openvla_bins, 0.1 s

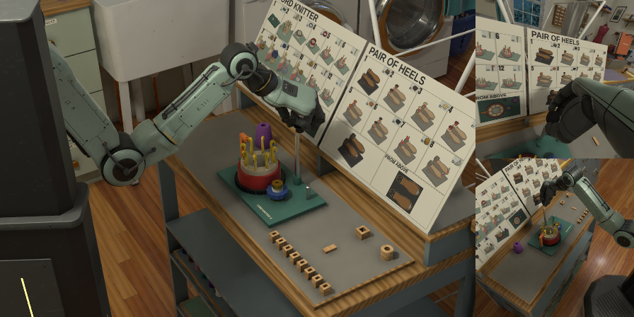R 151 -89 1864, 11 59 80, 98 5 -17, 23, tips 20 35 148, 31 77 150, 8 78 149, -13 51 67. Base. Camera 1202, -5 -83 -56

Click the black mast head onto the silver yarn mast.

127 128 130 128 128 128 20 128 128 128 128 128 128 128 128 128 128 128 128 128 128 128
